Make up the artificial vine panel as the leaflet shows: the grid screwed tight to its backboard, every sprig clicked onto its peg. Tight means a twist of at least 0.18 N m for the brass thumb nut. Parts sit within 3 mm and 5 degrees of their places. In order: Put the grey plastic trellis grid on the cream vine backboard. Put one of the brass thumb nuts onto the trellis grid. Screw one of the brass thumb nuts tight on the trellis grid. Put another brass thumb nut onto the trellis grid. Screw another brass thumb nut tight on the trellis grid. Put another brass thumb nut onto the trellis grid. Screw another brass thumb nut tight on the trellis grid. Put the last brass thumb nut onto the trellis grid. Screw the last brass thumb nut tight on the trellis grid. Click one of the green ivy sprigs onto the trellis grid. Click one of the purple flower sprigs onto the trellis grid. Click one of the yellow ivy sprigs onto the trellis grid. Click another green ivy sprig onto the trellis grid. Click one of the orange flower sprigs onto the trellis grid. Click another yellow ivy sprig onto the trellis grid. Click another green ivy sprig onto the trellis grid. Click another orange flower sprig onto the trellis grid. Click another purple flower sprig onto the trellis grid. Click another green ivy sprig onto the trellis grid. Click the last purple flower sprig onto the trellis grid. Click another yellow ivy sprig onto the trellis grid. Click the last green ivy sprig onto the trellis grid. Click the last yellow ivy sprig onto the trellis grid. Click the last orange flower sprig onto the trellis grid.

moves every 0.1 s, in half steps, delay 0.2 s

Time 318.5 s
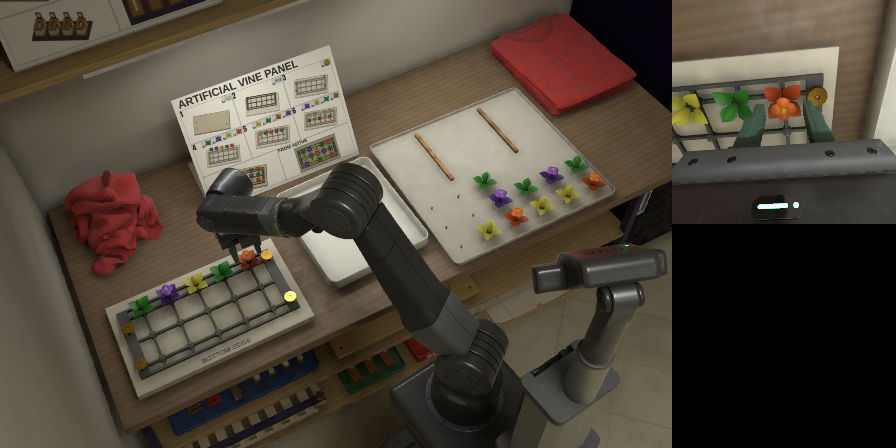C552 R428856510500600501589499545044e490751461

R588470514
R604492517
R609504516
R610508515
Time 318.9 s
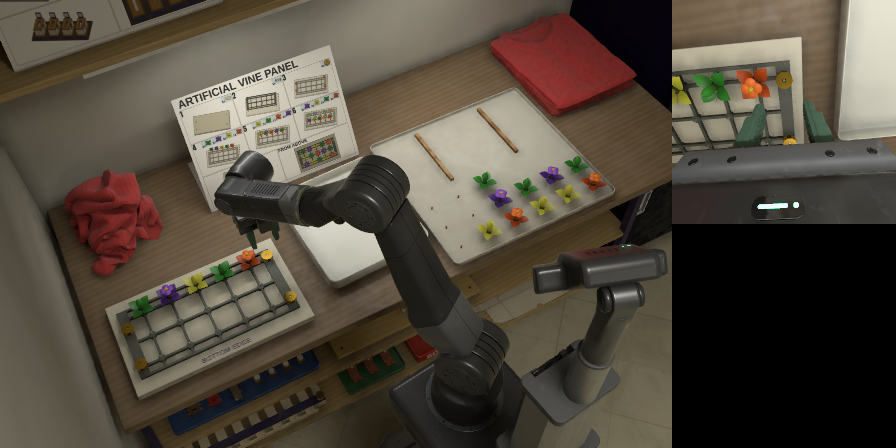C552 R442847512500600501589500545044e501744458

R610508515500500500500
R610508515
R609508516
R609508516
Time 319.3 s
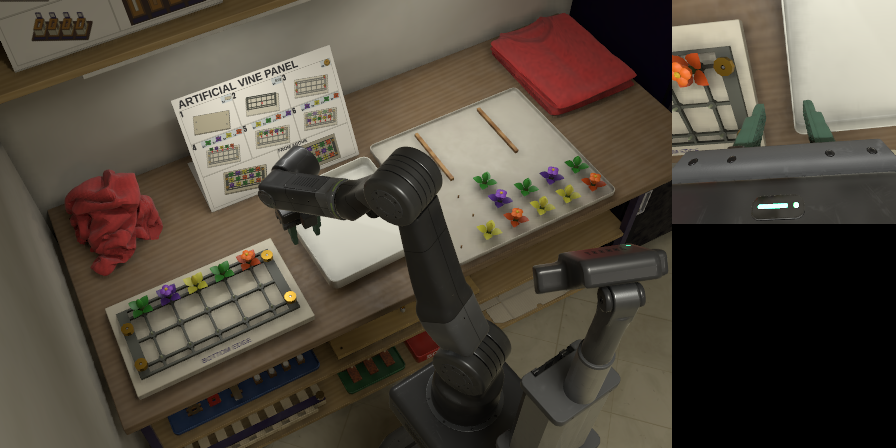C552 R466849516499600501589500545044e514738457

R610508515
R610508515
R609508516
R609510516
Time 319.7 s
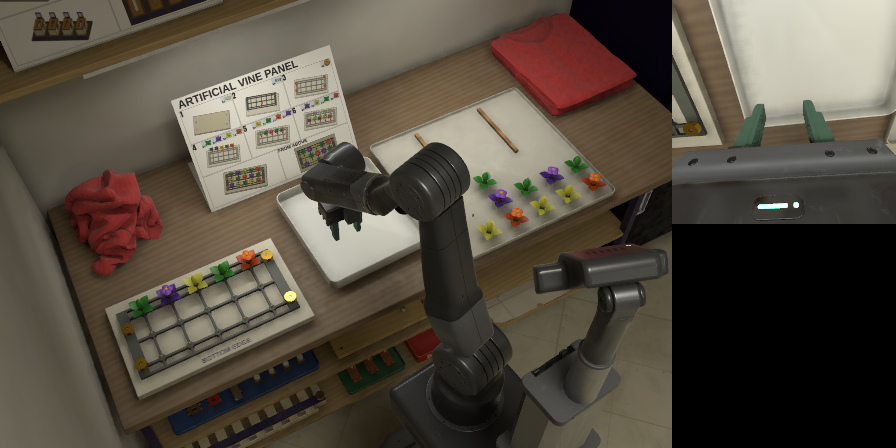C552 R489851519499600500589500545044e524735456

R609510516
R609508516
R609508516
R609508516
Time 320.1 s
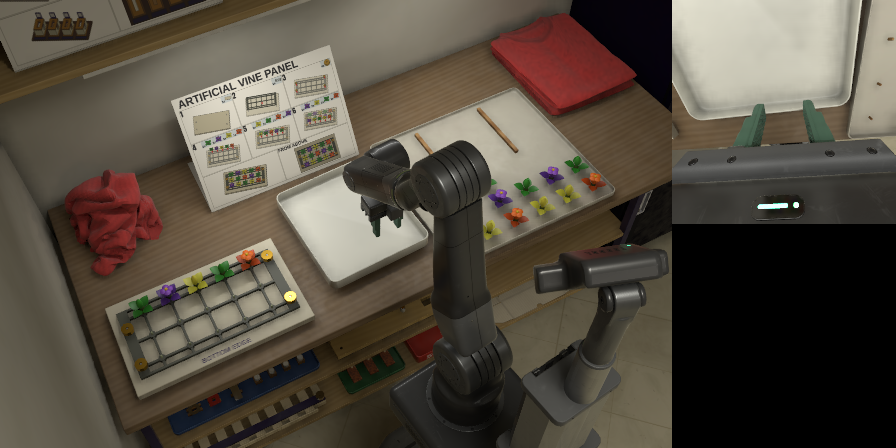C552 R512853523499600500589501545044e533734456

R608510518
R608510518
R607508516
R607508516
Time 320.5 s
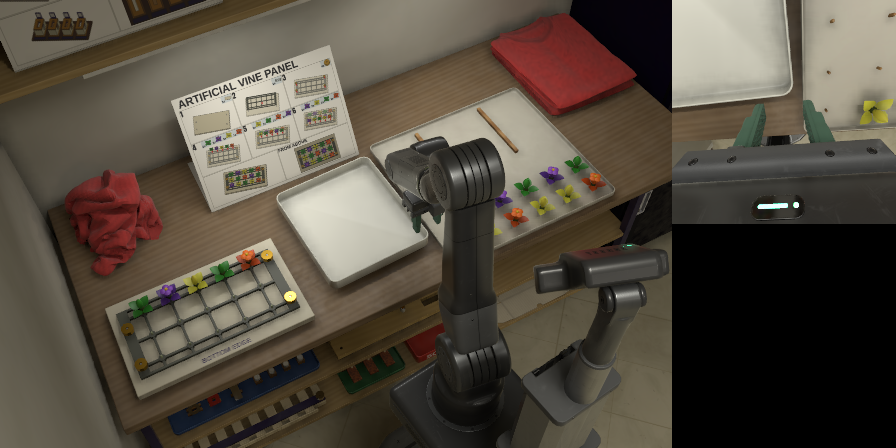C552 R535855526499600500589501545044e539733458

R608508518
R602510518
R592508515
R568506511
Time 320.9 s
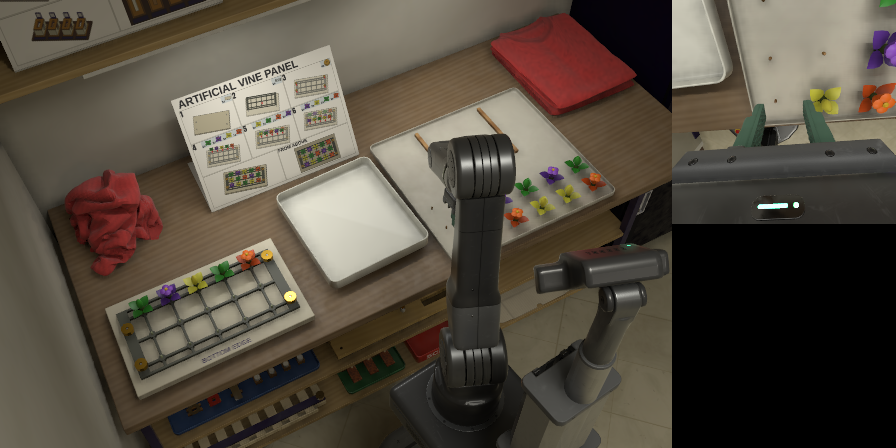C552 R558857530499600500589501545044e545734463

R544502509
R521500503
hold
hold
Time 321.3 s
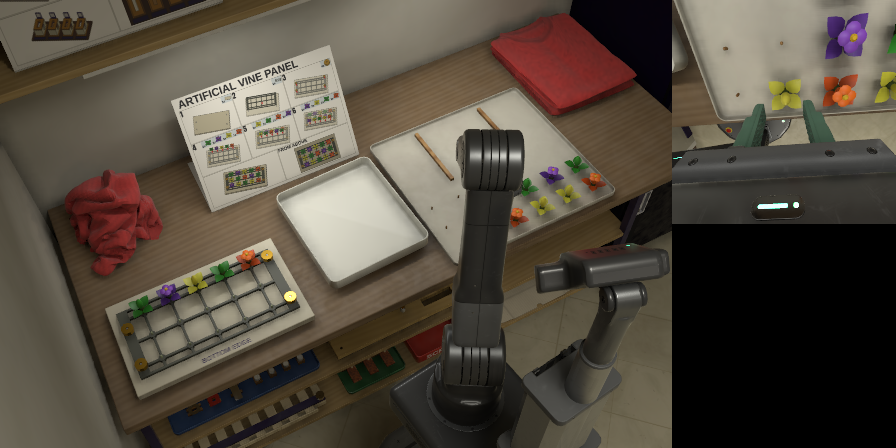C552 R571859532499600500589500545044e550736468

hold
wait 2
R496500498
hold
R496500498
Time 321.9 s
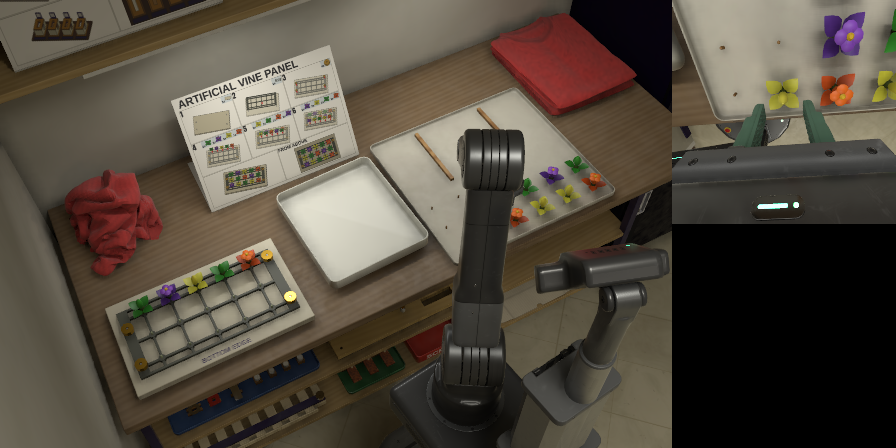C552 R572859532500600501589500545044e551736468

hold
hold
R500512500
R500524500
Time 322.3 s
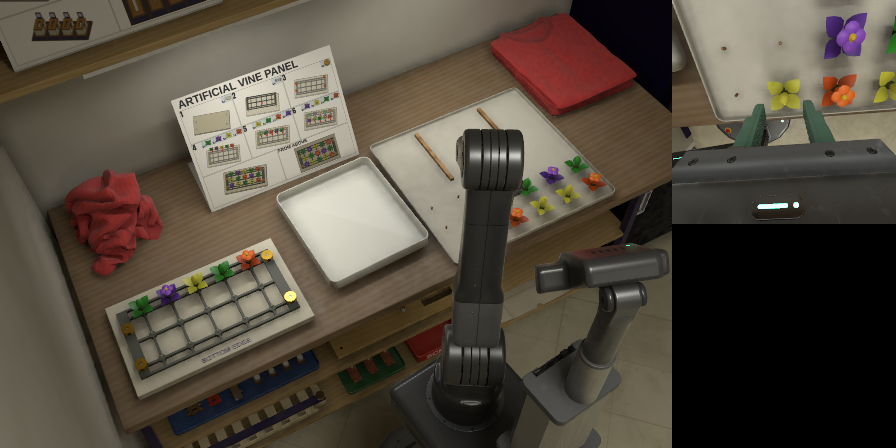C552 R571859532500600501589500545044e550736468

R500532500
R498532499
R499528497
R499520497500500500500
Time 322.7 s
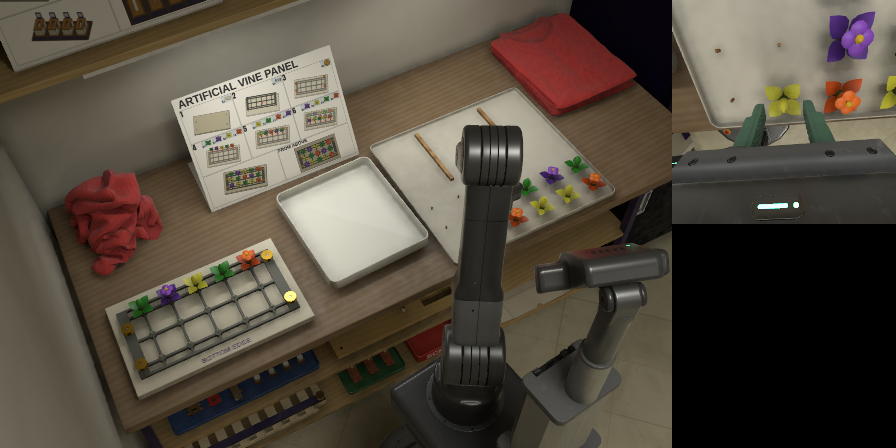C552 R571864532500600500589500545044e551737472

R501510498
hold
hold
R498498499500500500460
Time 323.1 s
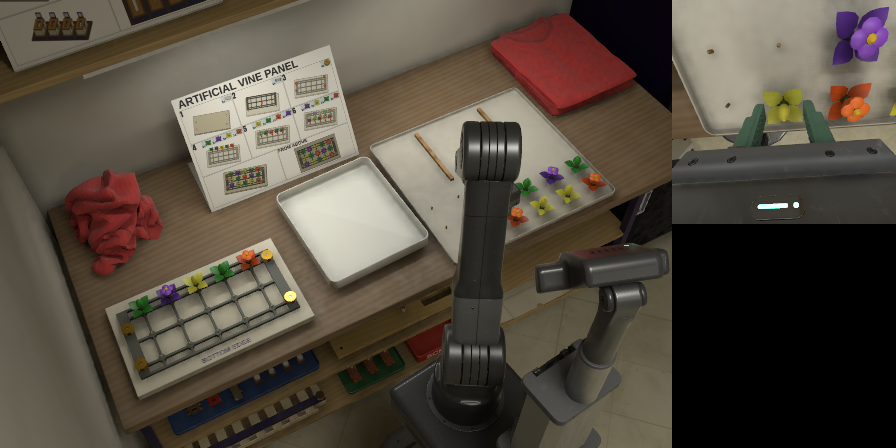C552 R571868532500600500589500545044e551739475

R498500499500500500460
R499500497500500500460
R499498497500500500466
hold
hold
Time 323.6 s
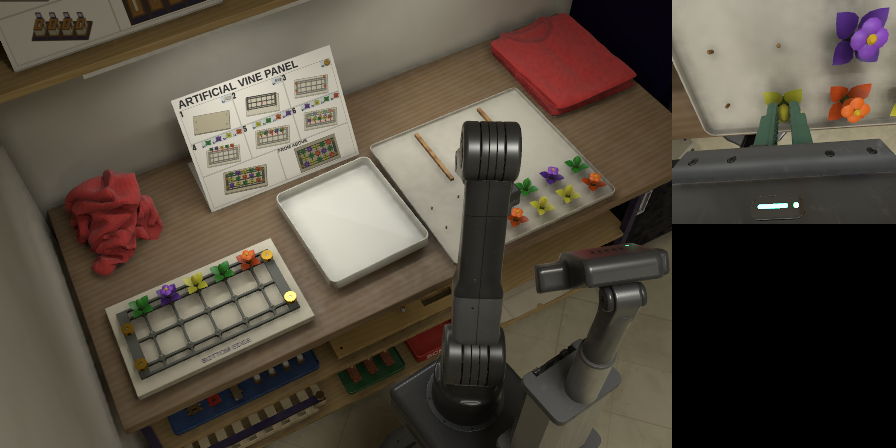C552 R571868532500600500589500545012e551739476

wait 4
R499480497
R495460498
R480448491
R457448483
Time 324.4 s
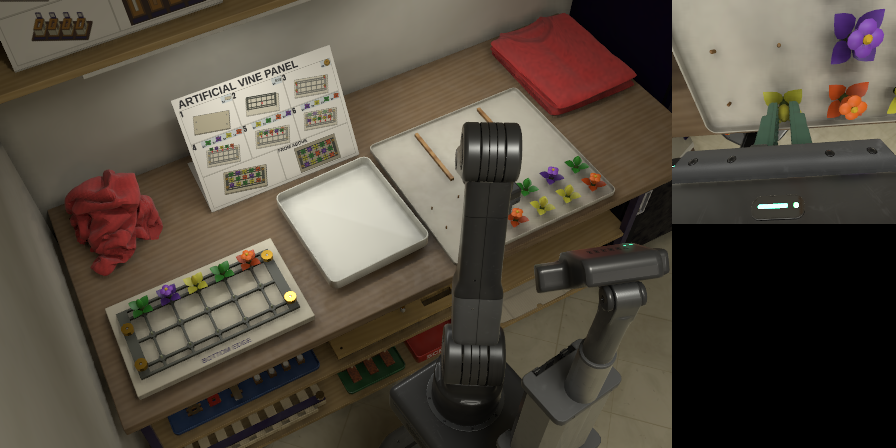C552 R571865532500600500589500545012e551738474

R428464474
R406482466
R396494464
R394496463
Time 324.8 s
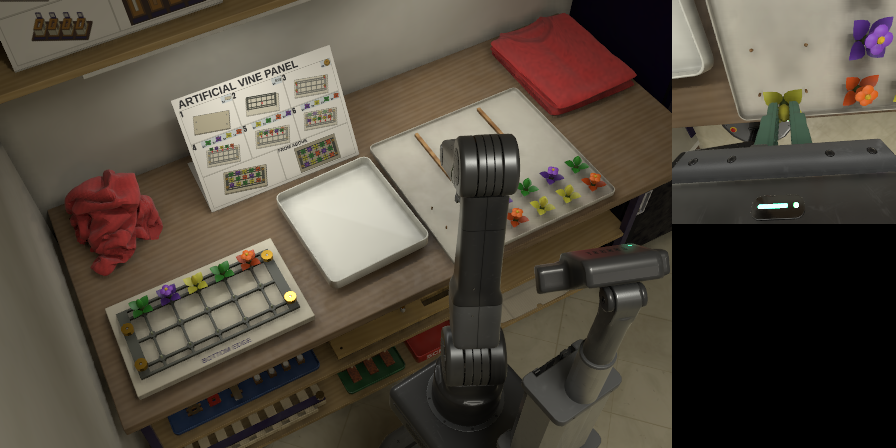C552 R560857529500600500589500545012e547735464

R394498463
R395498461
R394498463
R394498463
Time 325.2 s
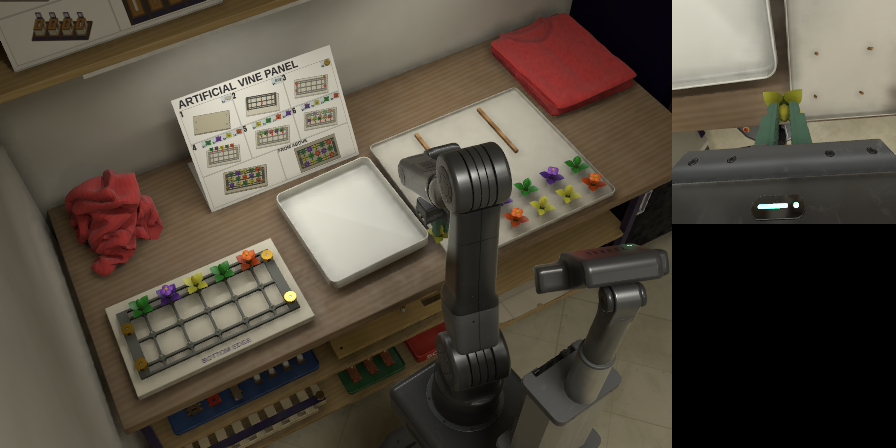C552 R537856521501600500589499545012e541733455

R394498463
R394498463
R394496463
R394496463
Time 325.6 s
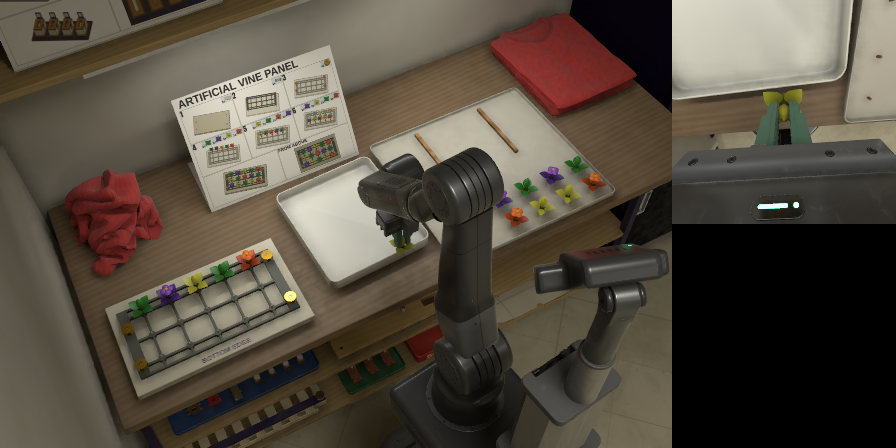C552 R515855513501600500589499545012e537732451

R394498463
R394498463
R394498463
R394498463
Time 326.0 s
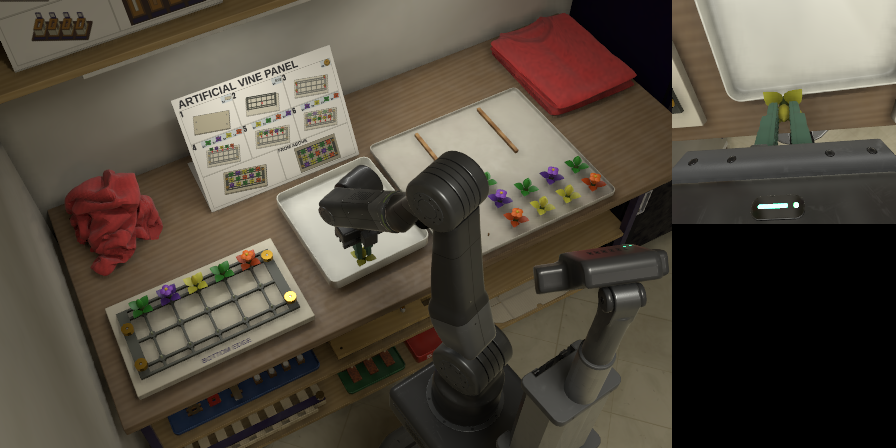C552 R492855505500600500589499545012e530732449

R393498465
R395498466
R396498464
R394498463
